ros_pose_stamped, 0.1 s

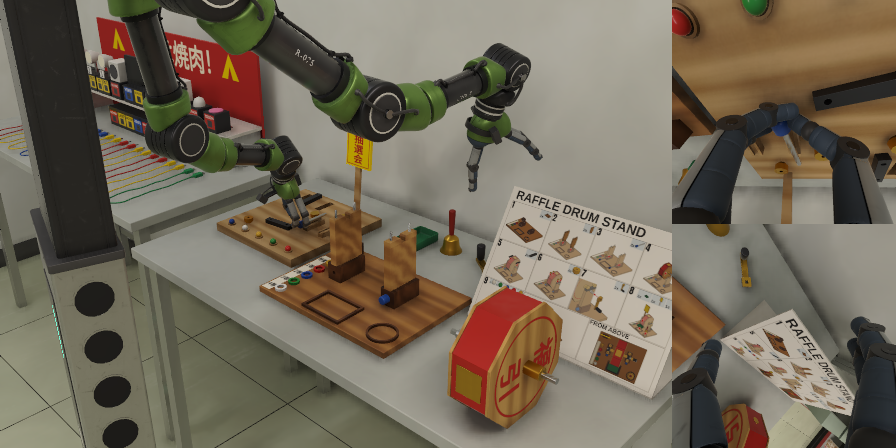R 745 -62 321, 46 8 -88, 87 -26 43, 126, tips 0 -75 146, 12 74 147, -12 74 147. L 477 439 53, 24 -5 -97, 0 100 -5, 0, tips 0 10 142, 12 5 140, -12 -17 146. Base. Camera -217 -1250 905, 39 82 -43, 90 -44 -3
right_pose: {position: {x: 0.7452, y: -0.0616, z: 0.3205}, orientation: {x: 0.765, y: 0.597, z: 0.211, w: 0.115}}
right_gripper: {position: 0.1261}
right_thumb: {thumb_x: 0.0000, thumb_y: -0.0749, thumb_z: 0.1456}
right_index: {index_x: 0.0115, index_y: 0.0737, index_z: 0.1467}
right_middle: {middle_x: -0.0115, middle_y: 0.0737, middle_z: 0.1467}
left_pose: {position: {x: 0.4768, y: 0.4388, z: 0.0525}, orientation: {x: -0.004, y: 0.992, z: -0.026, w: 0.120}}
left_gripper: {position: 0.0000}
left_thumb: {thumb_x: 0.0000, thumb_y: 0.0105, thumb_z: 0.1424}
left_index: {index_x: 0.0115, index_y: 0.0051, index_z: 0.1401}
left_middle: {middle_x: -0.0115, middle_y: -0.0169, middle_z: 0.1462}
base: {forward: 0.0000, left: 0.0000, turn_left: 0.000}

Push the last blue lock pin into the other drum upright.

right_pose: {position: {x: 0.7451, y: -0.0617, z: 0.3206}, orientation: {x: 0.765, y: 0.597, z: 0.211, w: 0.115}}
left_pose: {position: {x: 0.4666, y: 0.4168, z: 0.0737}, orientation: {x: -0.003, y: 0.993, z: -0.014, w: 0.120}}
left_thumb: {thumb_x: 0.0000, thumb_y: -0.0090, thumb_z: 0.1325}
left_index: {index_x: 0.0115, index_y: 0.0116, index_z: 0.1366}
left_middle: {middle_x: -0.0115, middle_y: 0.0078, middle_z: 0.1351}
